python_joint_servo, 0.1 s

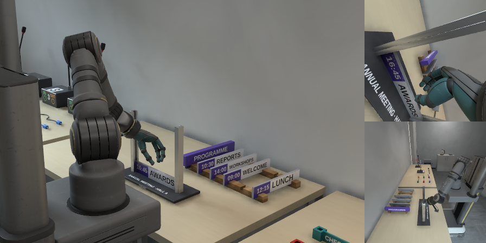R joints -67 42 -20 103 -54 44 84, 432 234 83, 4 -50 -87, 100 3 3, 19, tips 13 24 105, 20 55 105, 5 55 106. Torso joints 532. Base. Camera -556 -958 698, 65 70 -30, 74 -68 1
arm.servo_j([-1.171, 0.741, -0.345, 1.806, -0.944, 0.768, 1.468])
arm.gripper.move(0.019)
arm.move_thumb(0.013, 0.024, 0.105)
arm.move_index(0.020, 0.055, 0.105)
arm.move_middle(0.005, 0.055, 0.106)
torso.move(0.532)
base.move(0.000, 0.000, 0.000)

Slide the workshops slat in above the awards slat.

arm.servo_j([-1.160, 0.571, -0.371, 1.900, -1.039, 0.682, 1.334])
arm.gripper.move(0.018)
arm.move_thumb(0.013, 0.023, 0.105)
